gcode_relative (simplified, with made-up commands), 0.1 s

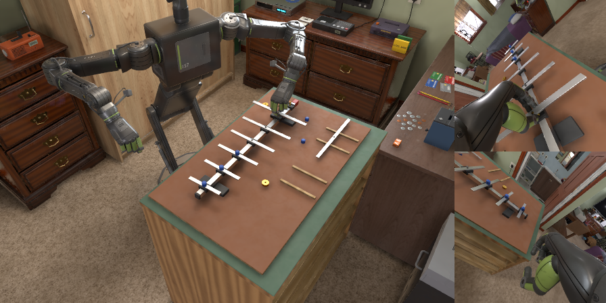R 351 -420 1014, 0 0 -100, 97 26 0, 15, tips 18 26 107, 17 68 107, 6 43 74, -10 40 66, -21 39 60. L 429 210 950, 5 2 -100, -29 96 1, 9, tips 15 -32 124, 24 -56 126, 6 -55 126, -10 -42 56, -22 -42 51. Base. Camera 1346 -650 1926, -60 39 -70, 56 83 -3

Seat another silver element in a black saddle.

T1 G91 G1 X0.0 Y0.0 Z0.0 A0.0 B0.0 C0.0 S15.2
T2 G91 G1 X-0.3 Y0.1 Z-2.8 A0.0 B0.0 C0.0 S0.0
